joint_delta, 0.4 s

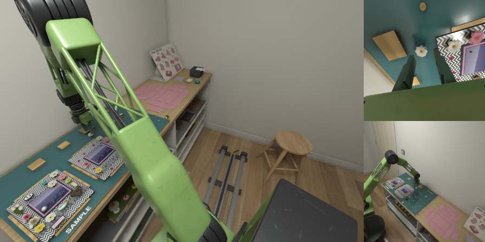R joints 0 38 104 0 38 -105, 838 -2 56, 0 0 -100, -97 -26 0, 43. Torso joints 538. Base. Camera -2 131 671, 52 -58 -63, -74 -67 0

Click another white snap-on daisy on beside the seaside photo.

R498507492501497501500 B500500500
